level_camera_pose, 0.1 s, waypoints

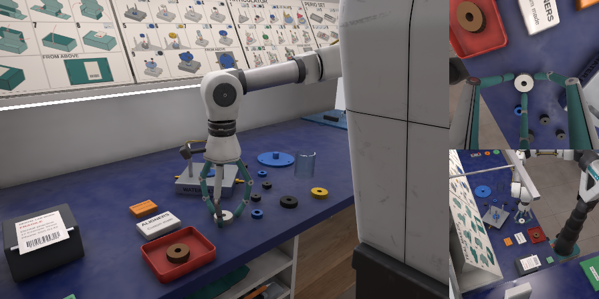R -9 394 621, 0 100 0, 19 0 98, 53, tips 0 -33 200, 29 16 199, -28 17 200. Base. Camera 408, -1 35 94, 100 2 0
R498598405500600500519500598053t500500500i500500500m500500500 B500500500

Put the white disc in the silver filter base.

R498598405499600500519500598038t500508500i493496500m507495500 B501500500
